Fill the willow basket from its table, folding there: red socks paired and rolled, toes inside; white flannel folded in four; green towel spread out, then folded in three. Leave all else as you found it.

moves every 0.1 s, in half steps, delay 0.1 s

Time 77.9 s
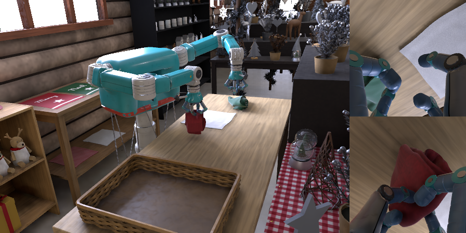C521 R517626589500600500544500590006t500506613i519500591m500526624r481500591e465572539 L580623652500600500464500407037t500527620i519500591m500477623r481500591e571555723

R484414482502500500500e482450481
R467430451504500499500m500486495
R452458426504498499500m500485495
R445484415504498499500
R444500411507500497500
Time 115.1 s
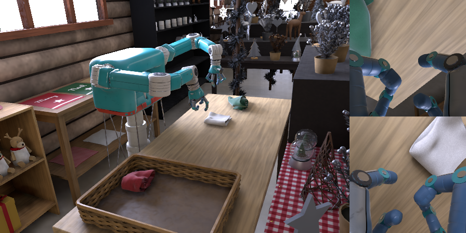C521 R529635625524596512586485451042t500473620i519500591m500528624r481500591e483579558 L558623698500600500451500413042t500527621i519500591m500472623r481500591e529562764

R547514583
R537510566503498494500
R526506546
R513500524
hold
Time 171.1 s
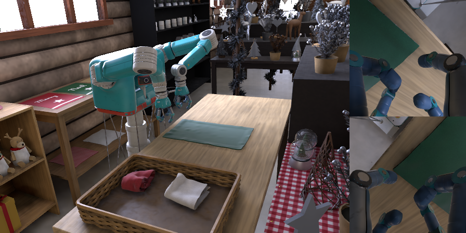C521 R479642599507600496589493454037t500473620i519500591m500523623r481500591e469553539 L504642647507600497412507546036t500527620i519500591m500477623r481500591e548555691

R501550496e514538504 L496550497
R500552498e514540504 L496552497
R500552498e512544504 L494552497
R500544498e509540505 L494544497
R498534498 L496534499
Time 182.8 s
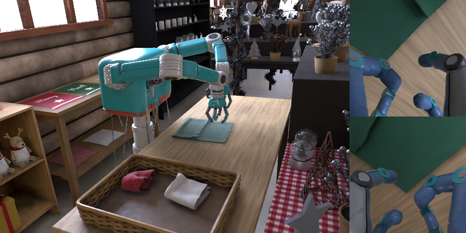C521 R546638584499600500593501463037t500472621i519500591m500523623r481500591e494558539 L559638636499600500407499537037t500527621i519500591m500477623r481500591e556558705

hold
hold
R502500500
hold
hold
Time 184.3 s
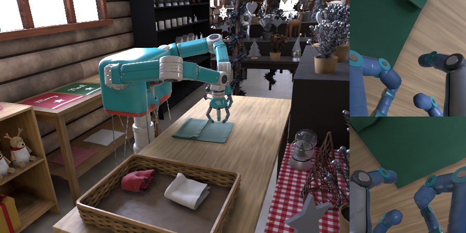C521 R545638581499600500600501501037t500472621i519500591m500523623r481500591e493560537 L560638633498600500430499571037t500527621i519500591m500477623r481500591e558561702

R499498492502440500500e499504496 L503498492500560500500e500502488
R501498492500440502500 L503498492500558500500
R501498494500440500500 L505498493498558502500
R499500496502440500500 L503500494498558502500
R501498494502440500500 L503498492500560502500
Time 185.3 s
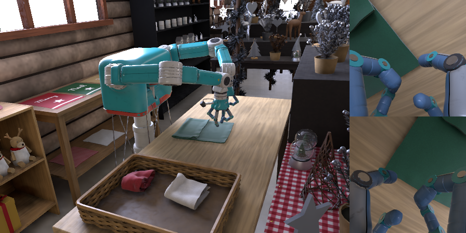C521 R546639577496600501540500592037t500472621i519500591m500523623r481500591e492564535 L563639628496600501534500594037t500527621i519500591m500477623r481500591e558565698

R501500494502440500500 L503498492498558502500
R501498492502440500500 L503498492498558502500
R501496492502440500500 L505498493498560502500
R499498494504440501500 L503498492498560502500
R499500494504440501500e498502498 L503498492498560502500
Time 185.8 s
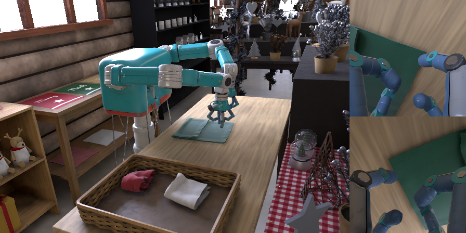C521 R546639575495600502484497599037t500472621i519500591m500523623r481500591e492567534 L564639626495600501579503561037t500527621i519500591m500477623r481500591e558567696

R499500492502440498500 L503498492498558502500
R501498494502442498500 L505498493498558502500
R499498494504440501500 L503498492498558502500e498502488
R501498494504440501500 L503498490496558501500
R501498494504442499500 L503498492496558501500
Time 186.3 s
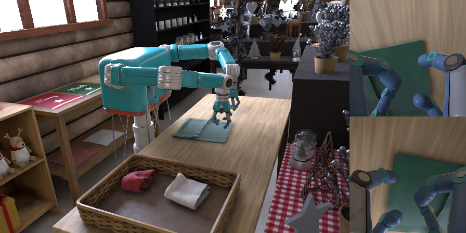C521 R547639573494600502434494575037t500472621i519500591m500523623r481500591e491567533 L565639624494600502599506510037t500527621i519500591m500477623r481500591e557569693

R499502494504442501500 L505500495497558504500
R501498492504444501500 L505498493497556504500
R499498496502456498500 L503498494498544502500
R498496498502470498500 L501496496498530500500
R498496500502484500500 L498496498498516500500
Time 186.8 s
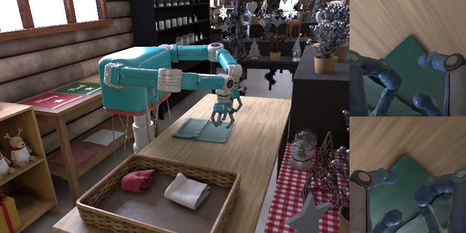C521 R547640572493600503408493538037t500472621i519500591m500523623r481500591e491570533 L567639622493600503594508466037t500527621i519500591m500477623r481500591e557571691

R498498500500494500500
hold
hold
hold
hold
R500512500 L500514502
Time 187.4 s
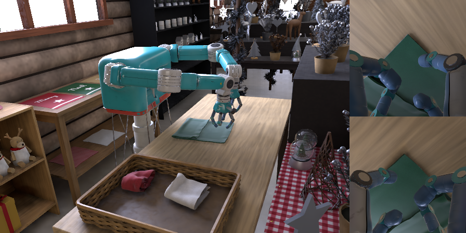C521 R547640571493600503407492536037t500472621i519500591m500523623r481500591e491570533 L567639622493600503593508464037t500527621i519500591m500477623r481500591e557571691

R500530500 L502532502
R500546500 L502546502
R502550498 L500550502
R502552498 L500552502
R500552500 L502550502
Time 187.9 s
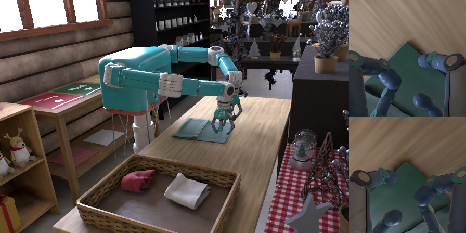C521 R548651571493600503407492536037t500472621i519500591m500523623r481500591e492577534 L567650622493600503593508464037t500527621i519500591m500477623r481500591e556579690

R500544500 L502544502
R500534500 L500534502
R500516500 L498518502
R498508500t500501499m500500501 Lt500499499
R500508500t500502497 Lt500496497
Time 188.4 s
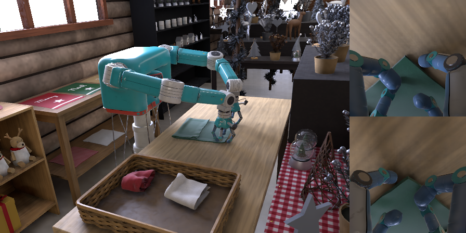C521 R548659571493600503407493536037t500473621i519500591m500523622r481500591e492582536 L567658622493600502593508464037t500528621i519500591m500477622r481500591e555583689

Rt500501497 Lt500497497
Rt500511497m500493501
Rt500509504 Lt500501501
Rt500511503m500493501 Lt500503503
Rt500516497m500493501
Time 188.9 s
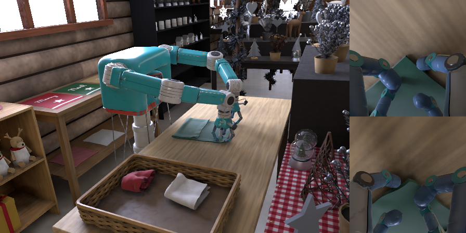C521 R548659571492600503407492536025t500482620i519500591m500520622r481500591e492582536 L567658622492600503593508464034t500525618i519500591m500477622r481500591e555583689

Rt500520492m500493500 Lt500502502
Rt500520490m500492500 Lt500501500
Rt500514493m500491499 Lt500499498
Lt500498497
Rt500506497m500490498
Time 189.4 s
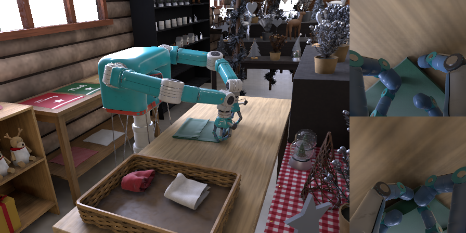C521 R548659571493600503407492536001t500502614i519500591m500517623r481500591e492582536 L567658622492600503593508464035t500526619i519500591m500477622r481500591e555583689

Rt500505498 Lt500501501
Lt500502503
Rt500504498m500489497 Lt500503503
Lt500502502
Lm500507501
Lt500494501
Rm500488496 Lt500490503
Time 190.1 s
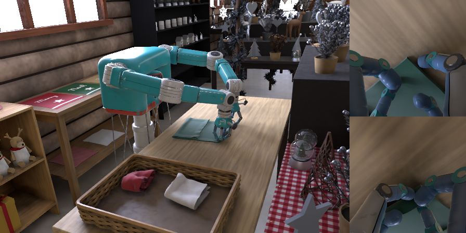C521 R548658571493600503407492536001t500503616i519500591m500517624r481500591e492582536 L567658622492600503593508464033t500526621i519500591m500480622r481500591e556583689

Lm500507501
Lt500494502m500507500
Lm500508500
Lm500509498
Lm500509498
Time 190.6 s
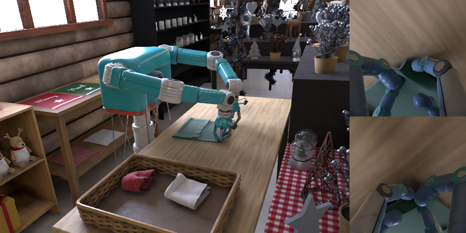C521 R548658571493600503407492536001t500503616i519500591m500517624r481500591e492582536 L567658622493600502593507464014t500516623i519500591m500488622r481500591e556583689

Lm500510497
Lm500508497
Lm500506498
hold
hold
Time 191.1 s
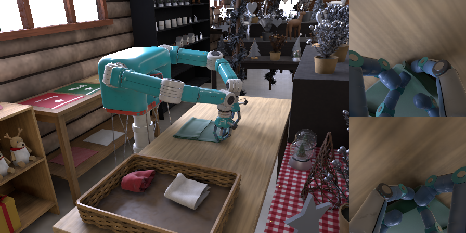C521 R548658571493600503407492536001t500503616i519500591m500517624r481500591e492582536 L568658622494600502593507464005t500515622i519500591m500497620r481500591e556583689

R488494502499502496500e494484487 L487492508500500498500e505486511
R475474508495502491500 L472472514499500494500e509470523
R459454516494500487500m500488496 L459450518495500489500t500499500e511458534
R449438521494500485500m500487495 L448438523496500487500t500498500
R438436525494500485500 L437438527496500487500
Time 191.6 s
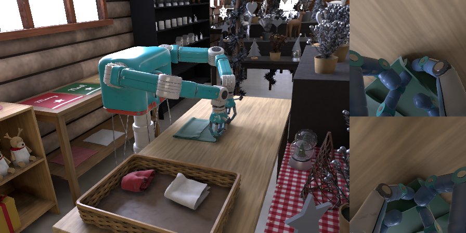C521 R540650574501600499407501536000t500502616i519500591m500515625r481500591e488573529 L560650626501600500593499464004t500516623i519500591m500498619r481500591e558575696

R431440529494500487500m500486494 L429440528494500487500
R422450533492500487500 L422450533494500485500
R416462536492500485500 L416462536496500483500
R412486536492500487500 L412486536499500480500
R414510536490500488500 L412512536503498478500
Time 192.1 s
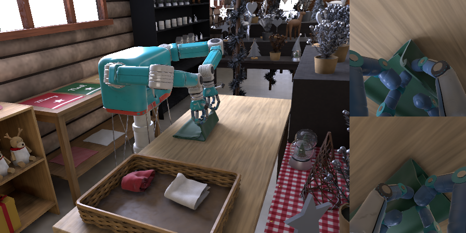C521 R520639583515599492408517536000t500502617i519500591m500515625r481500591e483564524 L539639635517598495592482464004t500516624i519500591m500498619r481500591e558566702

R418532537489500490500 L416530534505498480500
R422542533491500493500m500486494 L422540533507500483500
R433538529494500501500 L433538529505500495500
R446530523499502508500 L446532523503498508500
R461524517503502510500 L461524519502498514500
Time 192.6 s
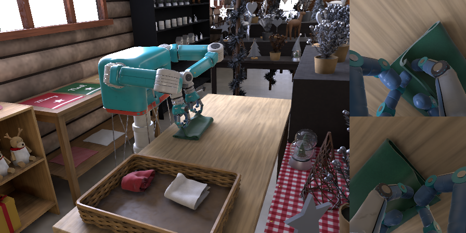C521 R501648591518597486409522535000t500501617i519500591m500514625r481500591e489572531 L520648643525597499590476464004t500516624i519500591m500498619r481500591e557574691

R474516510505500511500 L474516512502500514500
R485508506 L485506506
hold
L498498502500500502500
hold
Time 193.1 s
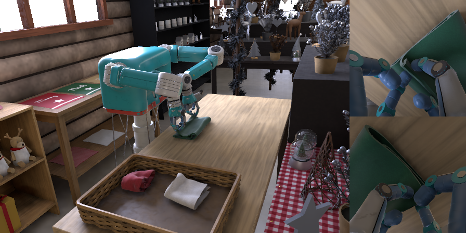C521 R497651593513598488408516535000t500501617i519500591m500514625r481500591e489574531 L516651645519598499592482464004t500516624i519500591m500498619r481500591e557576693

hold
hold
Rt500487503m500507500
Rt500488502
Rt500488502
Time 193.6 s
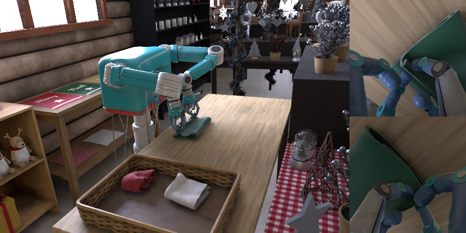C521 R497651593513598488408516535009t500494618i519500591m500517625r481500591e489574531 L516651645518598499592483464004t500516624i519500591m500498619r481500591e557576693

Rt500488501m500507499
Rt500488501m500507499
Rt500487501m500507499
Rt500489501m500506499
hold
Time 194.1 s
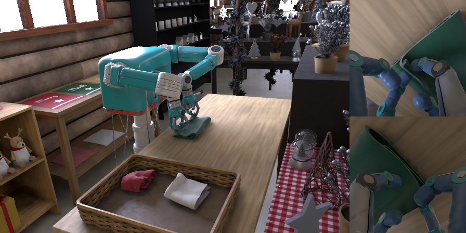C521 R497651593513598488408516535036t500476620i519500591m500526624r481500591e489574531 L517651645518598499592483464004t500516624i519500591m500498619r481500591e557576693

hold
Lt500512500m500492502
Lm500493500
Lt500512500m500493500
Lt500507498m500492501
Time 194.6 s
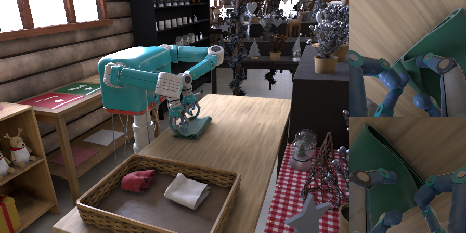C521 R497651593513598488408516535042t500473620i519500591m500528623r481500591e489574531 L516651645518598499592483464021t500527624i519500591m500493619r481500591e557576693

Lt500502498m500490503
Lt500499498m500489503
Lt500497498m500489503
hold
Lt500499499m500495501
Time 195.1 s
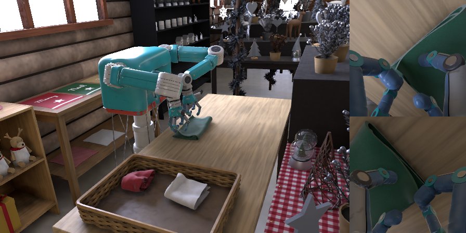C521 R497651593513598488408516535042t500473620i519500591m500528623r481500591e489574531 L516651645518598499592483464034t500527621i519500591m500479623r481500591e557576693

hold
Lt500501500
hold
R496496501 L498498502
R489496505503500505500 L489498505503500505500
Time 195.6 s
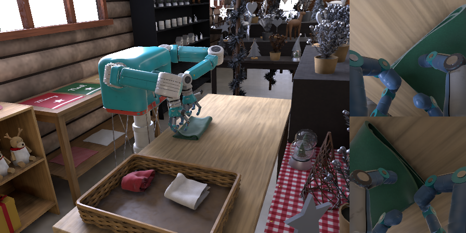C521 R497651593513598488408516535042t500473620i519500591m500528623r481500591e489574531 L516651645518598499592483464037t500527620i519500591m500477623r481500591e557576693

R480496509506500511500 L480496509507500509500
R476496511506500513500 L477494509508500511500
R474496510506500513500 L474496510508500513500
R472496512508500515500 L472496510508498513500
R472492512508500515500 L472492512508498513500
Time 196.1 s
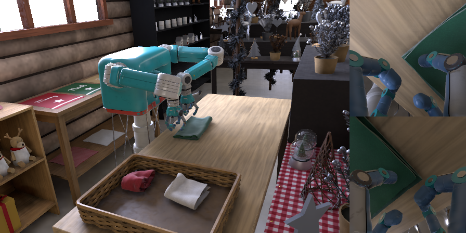C521 R491650596501600494407503536042t500473620i519500591m500528623r481500591e488575530 L510650648508599507593495464037t500527620i519500591m500477623r481500591e557577692

R472470512506500517500 L472470512510500514500
R472446514501504518500 L474446514510498514500
R480432511498514516500 L490428525508490511500
R489436505496524512500 L511426538505480509500
R502460498500538502500 L537446550502472502500
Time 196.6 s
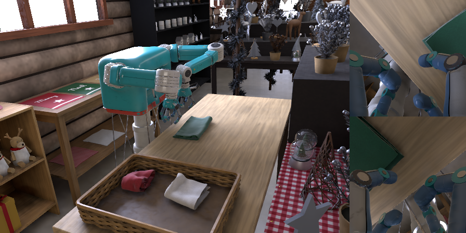C521 R485637598486599496411490545042t500473620i519500591m500528623r481500591e489568530 L507636654496599514595508471037t500527620i519500591m500477623r481500591e558569698

R515486492501550494500 L560470557499466496500
R522500489501554492500e483494479 L570482561497462493500
R522502489503554492500 L570484561497460493500e479470616
R520502487503554492500 L568484560497462493500
R520502487503554492500 L568484558497462493500
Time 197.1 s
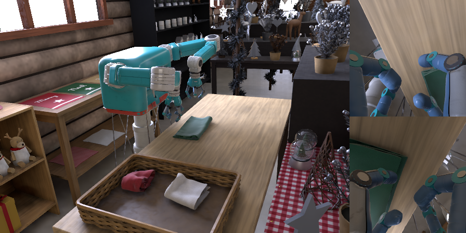C521 R490637595492600503443493582042t500473620i519500591m500528623r481500591e483566524 L525631670496599510600503506037t500527620i519500591m500477623r481500591e554560730

R522504489505552495500 L568484560497462493500
R522502489507554495500 L572484561497462495500
R520502487507554495500 L570484559495462495500
R520502487507552497500 L568484558495462495500
R522502489508552497500 L568484560497462495500
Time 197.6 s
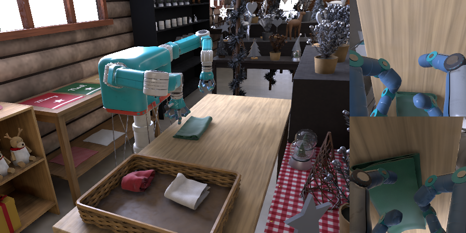C521 R497638592500599511490490599042t500473620i519500591m500528623r481500591e477569518 L545627686498600504591500542037t500527620i519500591m500477623r481500591e541556754

R522502489510554497500 L570484561497462495500
R520502487510552499500 L569482556497462495500
R518500488510548499500 L563484554496464497500
R515500492508538501500 L550488544496472497500
R511500494506528501500 L536490531496480497500
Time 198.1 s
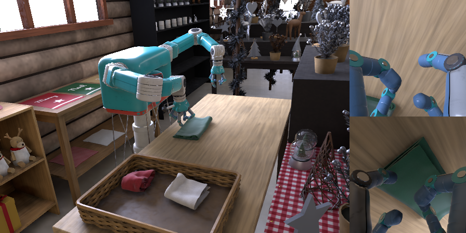C521 R502639589507598518535481592042t500473620i519500591m500528623r481500591e472572514 L563624700499600500572500569037t500527620i519500591m500477623r481500591e531554764

L518494515498490498500
hold
R500498500500500500500
hold
R498500502
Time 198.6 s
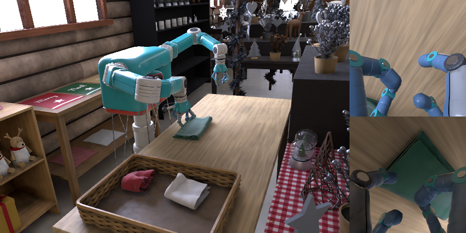C521 R503639589508598518541480589042t500473620i519500591m500528623r481500591e471572514 L566623702500600500569500572037t500527620i519500591m500477623r481500591e530553764

R498514502
R498530500
R498542500
R498550500
R498554500
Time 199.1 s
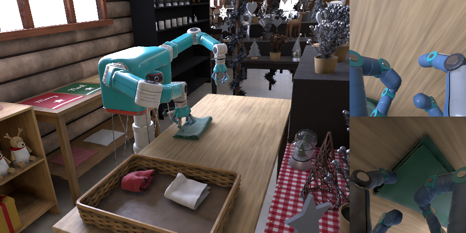C521 R503650589508598519541480589042t500473620i519500591m500528623r481500591e471579514 L566623702500600500569500572037t500527620i519500591m500477623r481500591e530553764

R498552500
R498544500e503524507
R498534500
R500518500
R498510500498498500500t500501500
